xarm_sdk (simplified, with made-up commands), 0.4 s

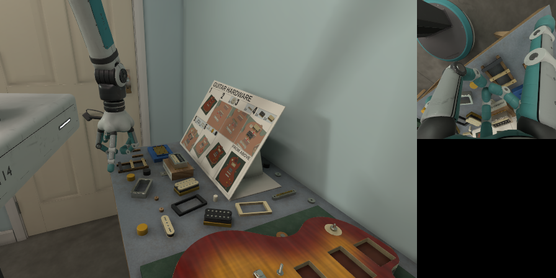R 197 411 65, 0 0 -100, 96 29 0, 9, tips 0 -13 128, 109 -35 133, 7 9 129, -8 10 128, -111 -36 131. Camera 359 -325 428, 16 91 -39, 99 -15 4
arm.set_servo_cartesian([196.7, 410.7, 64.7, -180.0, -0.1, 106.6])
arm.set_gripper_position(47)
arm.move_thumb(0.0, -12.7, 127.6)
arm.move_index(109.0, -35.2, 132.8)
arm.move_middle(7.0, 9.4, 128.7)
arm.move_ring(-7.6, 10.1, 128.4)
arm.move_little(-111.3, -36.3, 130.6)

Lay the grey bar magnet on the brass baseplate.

arm.set_servo_cartesian([197.0, 411.3, 64.8, -180.0, -0.1, 106.6])
arm.set_gripper_position(101)
arm.move_thumb(0.0, -17.7, 132.6)
arm.move_index(113.4, -36.5, 128.4)
arm.move_middle(10.0, 14.4, 132.7)
arm.move_ring(-10.6, 14.1, 132.4)
arm.move_little(-110.9, -36.5, 130.8)
